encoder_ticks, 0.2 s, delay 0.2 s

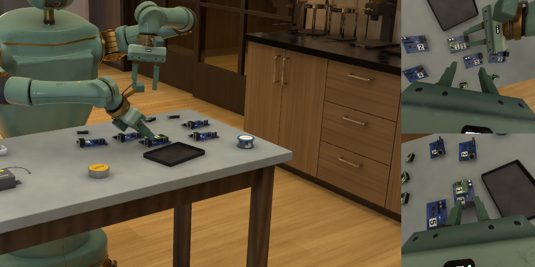R joints 100 8 -80 60 -89 71 -69, 638 94 41, -2 70 -71, 100 4 0, 29. L joints 133 35 -96 96 140 -102 69, 568 128 170, 14 -17 -98, -40 -91 10, 51. Torso joints 162. Camera 2088 -771 594, -77 56 -31, 58 81 3
3181,2142,1135,2733,1033,2861,1266,29,3557,2450,961,3141,3643,892,2834,51,162

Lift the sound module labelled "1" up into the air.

3159,2133,1131,2717,1031,2845,1253,29,3556,2451,961,3141,3642,892,2834,51,162
